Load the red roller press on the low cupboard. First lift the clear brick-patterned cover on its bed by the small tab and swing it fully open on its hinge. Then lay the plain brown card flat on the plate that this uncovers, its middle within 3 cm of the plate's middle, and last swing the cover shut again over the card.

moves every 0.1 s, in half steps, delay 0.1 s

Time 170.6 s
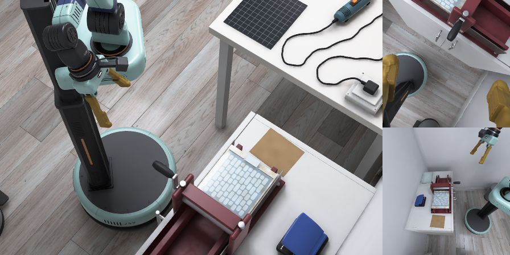C562 R454781414538592486469498405100e439736472

hold
R504500498
R511504490497498499500
R527508478493496494500
R548512465490494492500
R569516453486492489500
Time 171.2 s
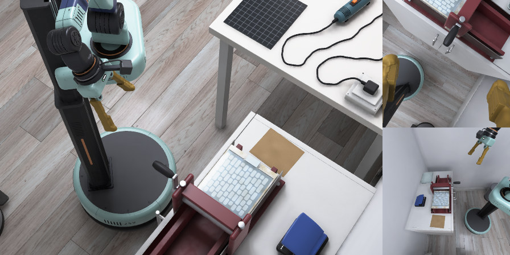C562 R460783409541590483471495404100e440737470

R590520447483492486500
R609524445481494482500
R626528448479494479500
R642532454480496476500
R651538463481500478500
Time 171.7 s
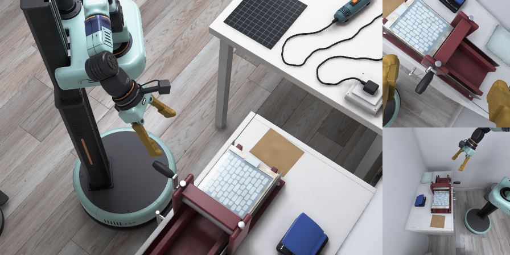C562 R490790396555579473476484404100e446740461

R654544480482504480500
R650552496484508481500
R643560513486510484500
R628568529486512489500
R608572543487516495500
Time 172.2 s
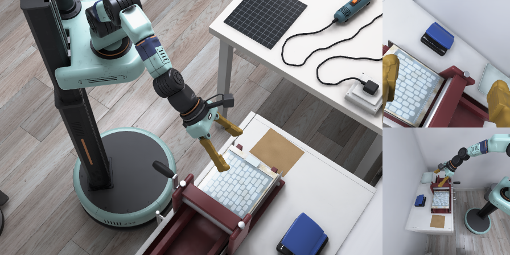C562 R528806395562566459467475409100e463747457

R586576553486516502500
R565574560485516507500
R545570565485516509500
R528564564482514513500
R510556559481512516500
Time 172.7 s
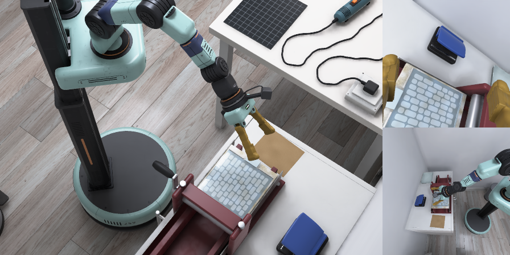C562 R544825411550563440456459420100e480756464

R498546552483510515500
R492536544484506512500
R488526536485504511500
R490516527490504507500
R493508514494504505500
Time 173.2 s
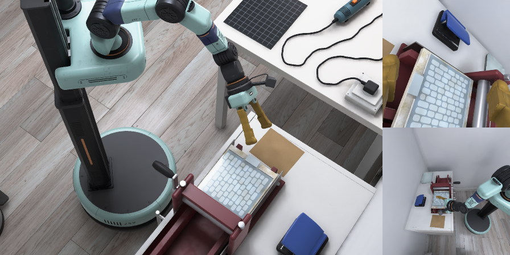C562 R542834422539558429456443430100e487761473

R496504506
hold
hold
hold
R500508500e500506500
R500522500e500522500
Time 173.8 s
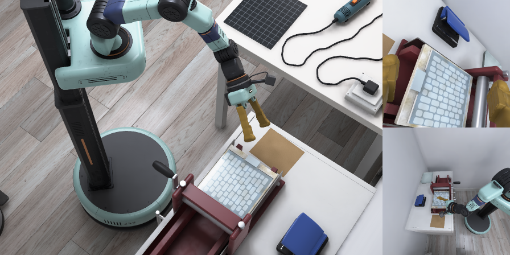C562 R542835423538558428456442431100e488762473

R500536500e500536500
R500542500e500542500
R500538500e498538501
R500524500e498526501
hold
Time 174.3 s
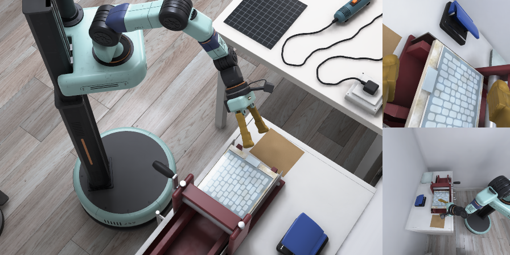C562 R542844423538557428456442431100e487771473

hold
hold
hold
R508530483500498500460
R512556468500496500460
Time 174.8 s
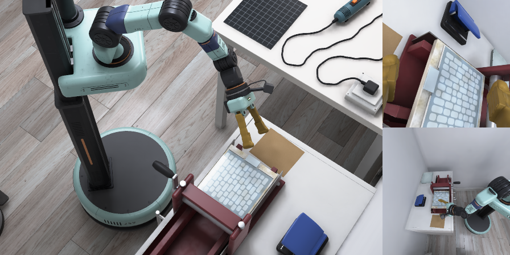C562 R542847422538557428457442431100e488773472

R507568464500498500460
R501566469
R494546477
R489522481500498500460
R491508491500498500461
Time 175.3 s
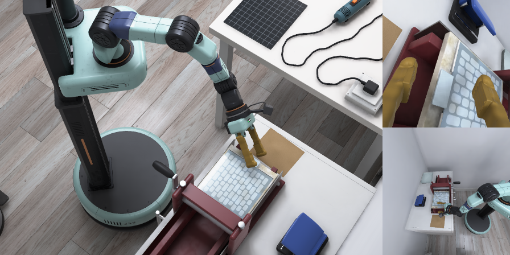C562 R542860414539557428457442431060e491785466

R497502497500500500500
hold
hold
hold
hold
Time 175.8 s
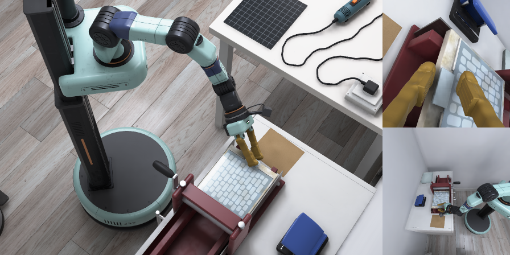C562 R542860414539557428458442430027e491785466

R498488496
R498476496
R497464497
R496458495
R494450492
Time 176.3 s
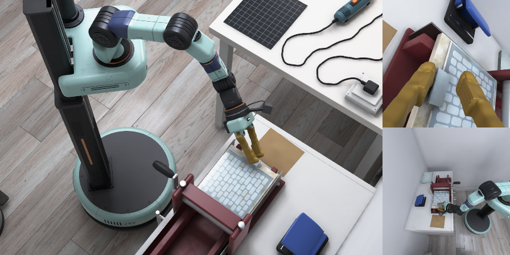C562 R542854414539558428457442430027e489779467

R491440486
R485432478498500501500
R479426470497500503500
R469424457494502507500
R462426447493502510500
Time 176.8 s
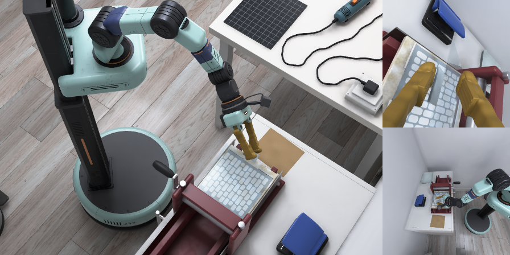C562 R537836407538557427459440431026e481767466

R456430439493502510500
R454436433493502510500
R448448427493502510500
R445458424493500510500
R446472426493500510500
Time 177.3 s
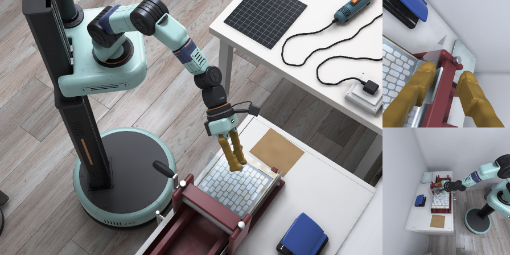C562 R524820389532557424464433435026e471760461

R450482431493502510500
R460494446
R474500463
R487500482498500501500
hold
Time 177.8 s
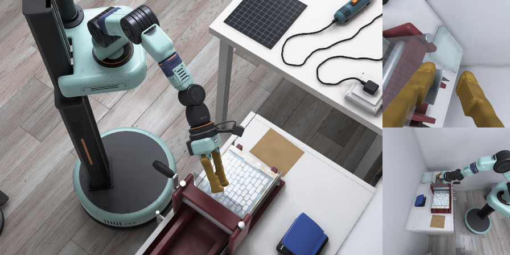C562 R515818376530556423467430437027e467761456

hold
R517496527497494503506
R538494557496488506500
R553500577493482510500
R558510583492478510500
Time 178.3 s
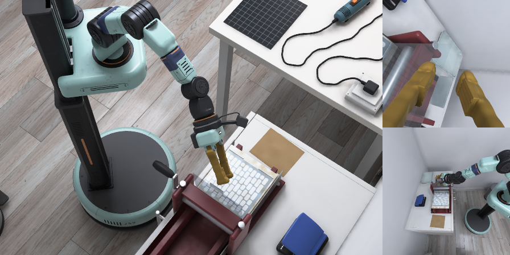C562 R521817386533555423475427437026e469758460

R560522582491472513500
R559534579491470513500
R557542575491470513500
R557546575492468515500
R554552574492468515500
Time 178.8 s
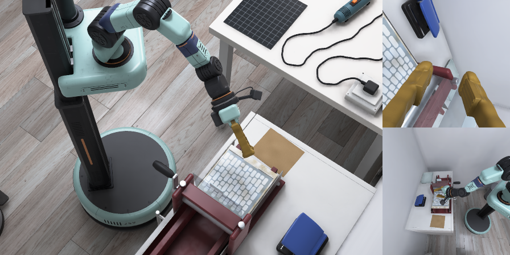C562 R537826407546553429501419441032e476761467

R553558572491468513500
R551564567491468513500
R549568563492470515500
R547574558492472515500
R543580550492472512500
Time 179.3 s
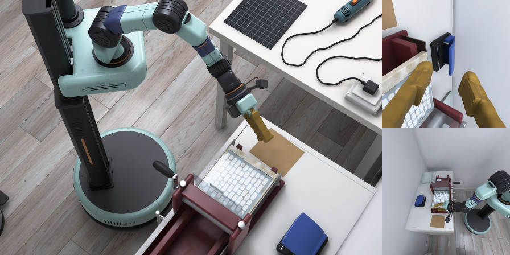C562 R550843425557553437527416452032e487771471

R540586543494472511500
R536588534493474510500
R529580524495480509500
R521564517496486506500
R510536508497490503500
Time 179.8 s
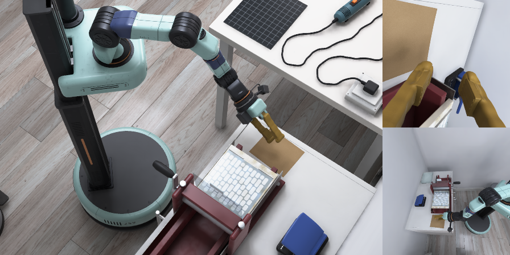C562 R559864433564555446542417464032e494789471

hold
R500502500
hold
hold
R508526494503502501500
R516550488
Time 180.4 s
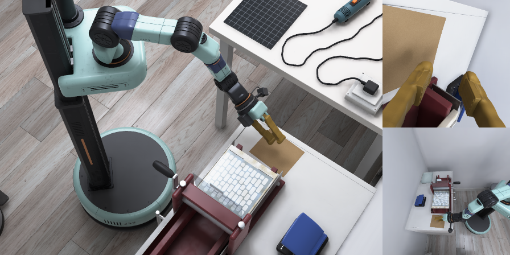C562 R559866433564555447543417465032e494793471

R515554489
R505544496
R485524511500498500500
R466508527500496500500
R451504538501494502500
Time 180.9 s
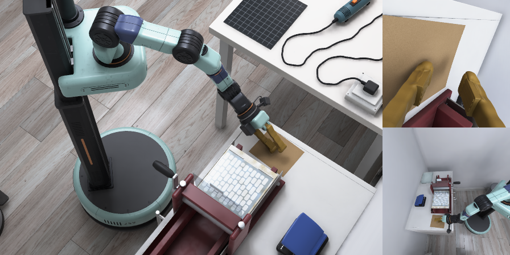C562 R559876433564556447543417465032e495800471

R444504541501494502500
R442504542501494502500
R444504541501494502500
R451504536501494502500
R461504529501496502500
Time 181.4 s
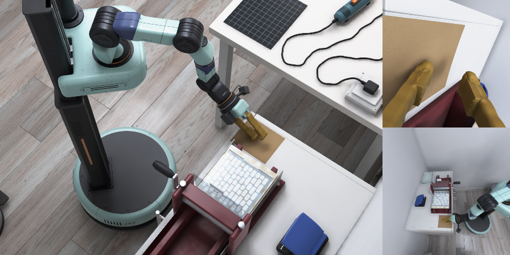C562 R545876444567555451545417468032e495793475

R477504517
hold
hold
hold
R490492507499500498500
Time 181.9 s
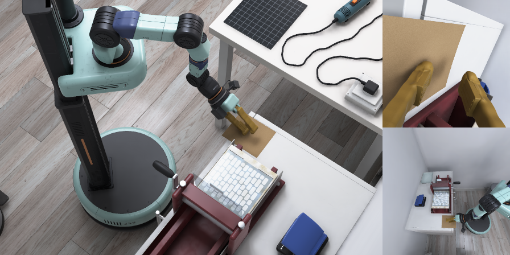C562 R541876447568556452546417468032e495793476

R480482514497500493500
R466482527491500486500
R452490535486502480500
R448500540484502479500
R451508536484502479500
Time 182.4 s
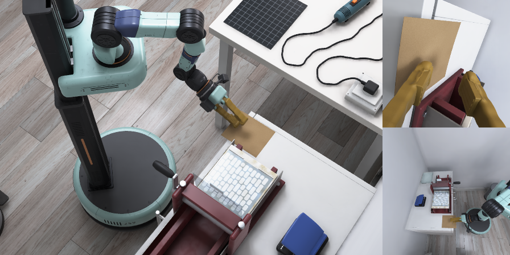C562 R531874454574542447534409475032e496798485

R463516526484502479500
R476520515486502480500
R490524507488502484500
R498528501489502485500
R511526490492502488500
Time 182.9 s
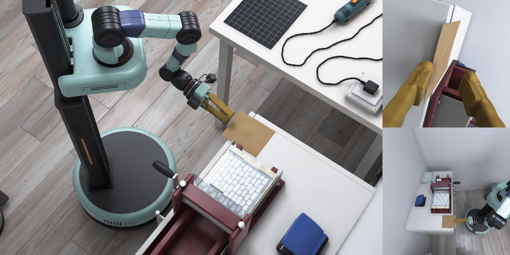C562 R526879458578522442517402487032e493817495

R521520484495500494500
R526514479
R523508483500500500500
R514502491
R505500497
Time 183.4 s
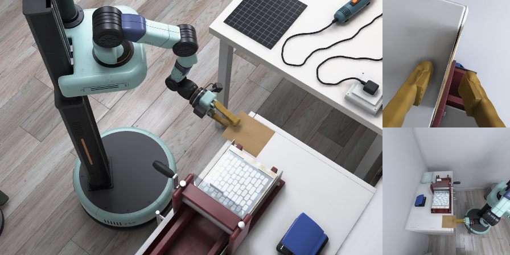C562 R531882454579517441514402489032e492822490

hold
hold
R500500500500500500468
hold
hold
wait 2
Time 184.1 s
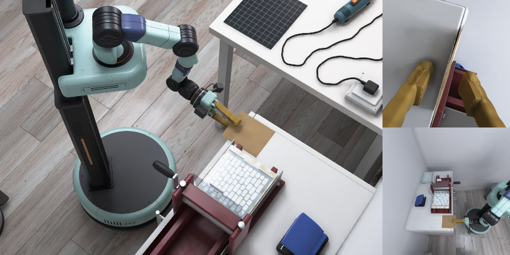C562 R531882454579518441514402489025e492821489

hold
hold
hold
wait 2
R499476498
R499450498
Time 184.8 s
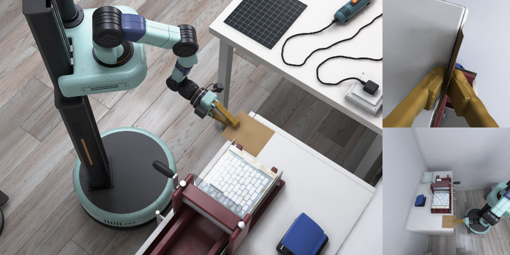C562 R531882454579518441514402489001e493820489

R502426495
R501410488500500500500
R499404474502500504500
R499408459504500505500
R496420440505500506500
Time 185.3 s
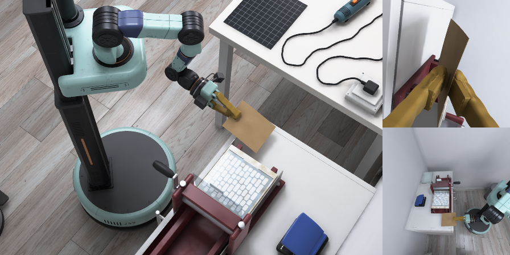C562 R531861450579521442517402487001e496796483

R492432425507502510500
R488446413510502513500
R488458408512500516500
R489468406513500518500
R492474407516500519500
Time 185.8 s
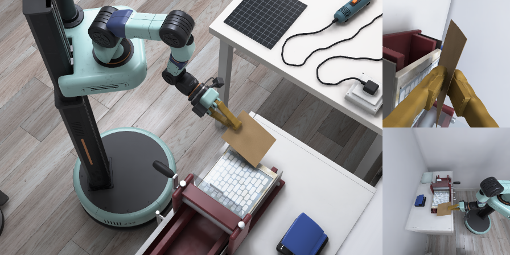C562 R529846429575536445529407478001e482771460

R492482407517500523500
R487490411515500524500
R482502423514502520500
R476514438511502515500
R480526465506502508500
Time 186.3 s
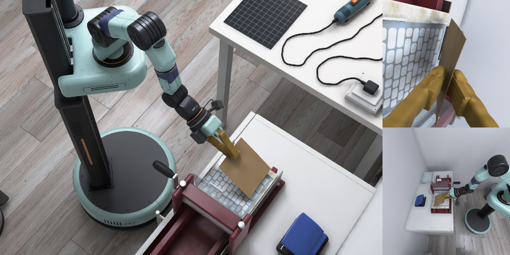C562 R525843406566557451545418466001e469765452

R486528489
R494518501
hold
hold
hold
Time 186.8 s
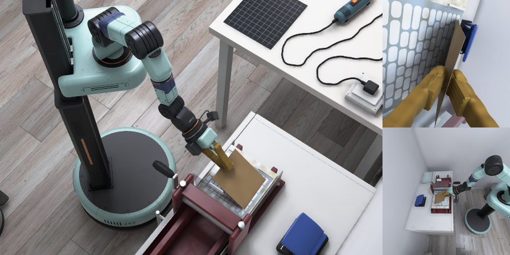C562 R522847403565559452547419465001e469767450

R500500500500500500540
R500500500500500500540
R500500500500500500540
R500500500500500500540
R500500500500500500540
R500500500500500500540
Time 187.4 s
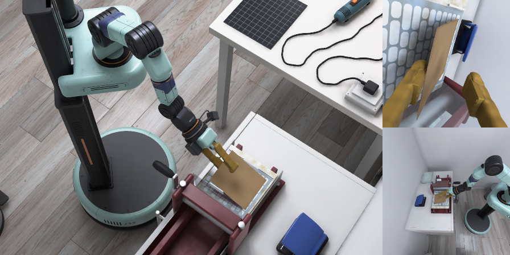C562 R522847403565559451547419465041e469767450

R500500500500500500540
R500500500500500500540
R500500500500500500529
hold
hold
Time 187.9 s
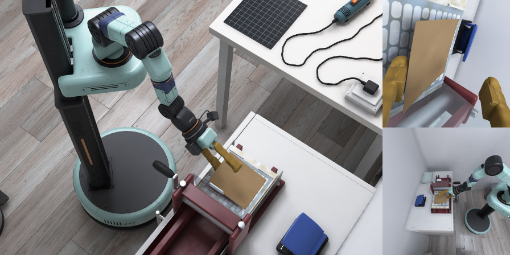C562 R522847403565559451547419465096e469767450

hold
R483502515
R448506540
R441506543
R467504524
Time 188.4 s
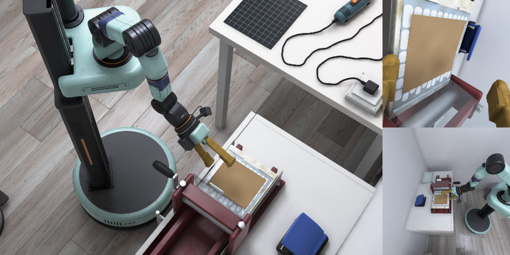C562 R514848409565559451547419465100e467765450

R492502506
hold
hold
R500500500
R500498500502502499460
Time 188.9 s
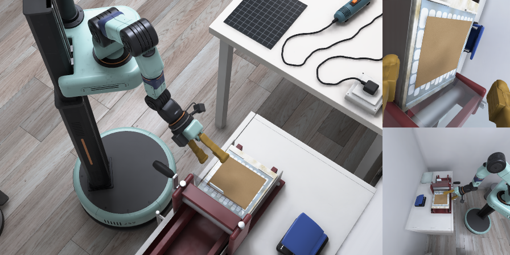C562 R513849410565559451547419465100e466765450

R500486496506510493460
R502472490508518485460
R503462488513524481460
R502458486514528478460
R501458484513530476466
